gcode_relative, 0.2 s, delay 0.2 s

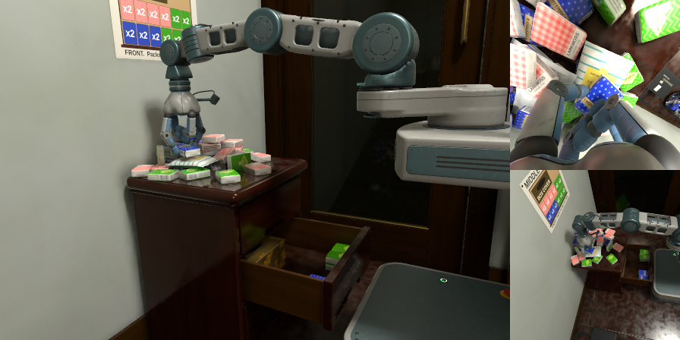R 754 97 634, 1 0 -100, 25 97 0, 38, tips 0 -28 158, -23 0 97, 0 29 158, 15 0 129. Base. Camera 45 853 793, 52 -83 -23, -85 -52 -4

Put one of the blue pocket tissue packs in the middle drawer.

G91 G1 X-7.5 Y0.1 Z11.6 A0.0 B0.0 C0.0 S23.2
